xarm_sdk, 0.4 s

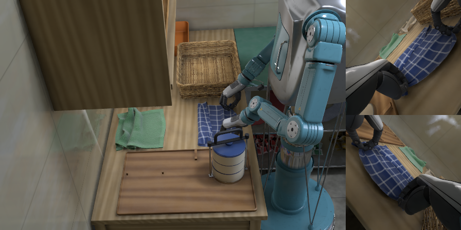R 289 -112 13, 3 1 -100, 98 17 3, 0, tips 16 45 119, 20 58 123, 4 60 122. L 305 94 13, 3 0 -100, -98 21 -3, 0, tips 16 -46 118, 20 -57 123, 4 -59 122. Base. Camera 434 1413 1221, 6 -78 -63, -100 -2 -7
right.set_servo_cartesian([288.8, -111.6, 12.7, 178.1, -0.1, 99.9])
right.set_gripper_position(0)
right.move_thumb(16.2, 44.5, 119.2)
right.move_index(20.3, 57.6, 122.7)
right.move_middle(4.1, 60.1, 122.2)
left.set_servo_cartesian([304.8, 94.5, 12.9, -178.2, 0.1, -102.1])
left.set_gripper_position(0)
left.move_thumb(16.1, -46.5, 118.4)
left.move_index(20.3, -56.7, 122.8)
left.move_middle(4.2, -59.2, 122.4)
base.move(0.0, 0.0, 0.0)

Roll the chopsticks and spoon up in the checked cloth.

right.set_servo_cartesian([288.9, -111.4, 12.8, 178.0, 0.0, 99.9])
right.set_gripper_position(28)
right.move_thumb(16.2, 40.2, 121.9)
right.move_index(20.3, 57.0, 123.1)
right.move_middle(4.0, 60.4, 123.4)
left.set_servo_cartesian([305.4, 95.1, 12.4, -178.2, 0.1, -102.1])
left.set_gripper_position(18)
left.move_thumb(15.3, -40.1, 122.4)
left.move_index(20.3, -56.6, 123.7)
left.move_middle(4.2, -59.3, 123.3)
